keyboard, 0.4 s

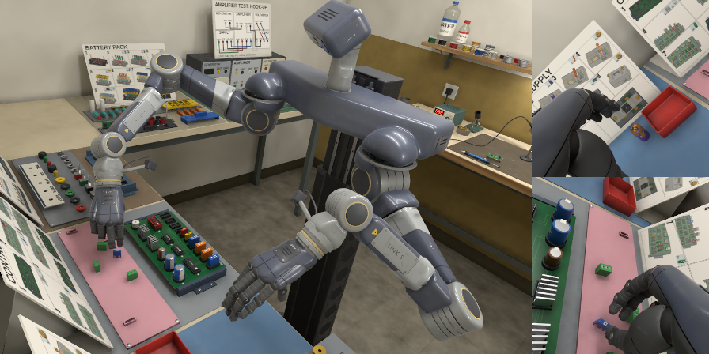R -288 678 811, 0 100 2, 27 2 -96, 12, tips 15 33 124, 24 61 125, 6 61 125, -10 40 66, -21 39 59. L 60 550 531, -17 98 -9, 86 20 48, 96, tips 15 12 123, 21 -106 124, 4 -106 125, -13 -107 122, -28 -104 102. Base. Camera 741, 7 48 87, 99 -14 0

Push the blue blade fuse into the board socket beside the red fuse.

R> d1 f6 s1 e2 x1
